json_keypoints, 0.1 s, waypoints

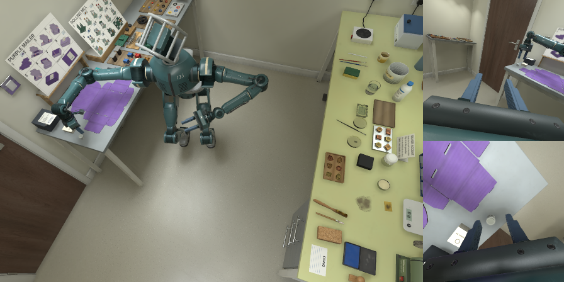R 393 -574 922, 1 -1 -100, 76 65 0, 50. L 392 102 976, 43 -90 -6, -90 -43 0, 46. Base. Camera 1115 408 2184, -46 -11 -88, -7 99 -8
{"right": {"points": [392.2, -573.4, 1042.1, 366.1, -596.8, 922.1, 419.6, -551.4, 922.1]}, "left": {"points": [340.7, 210.7, 982.5, 361.9, 88.2, 975.5, 421.9, 116.5, 975.7]}, "base": [0.0, 0.0, 0.000]}

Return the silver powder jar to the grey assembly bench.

{"right": {"points": [387.3, -553.6, 1065.0, 360.8, -576.7, 945.0, 414.2, -531.3, 945.0]}, "left": {"points": [341.7, 211.4, 982.3, 362.2, 88.8, 975.5, 422.3, 116.8, 975.6]}, "base": [0.5, 0.2, 0.000]}
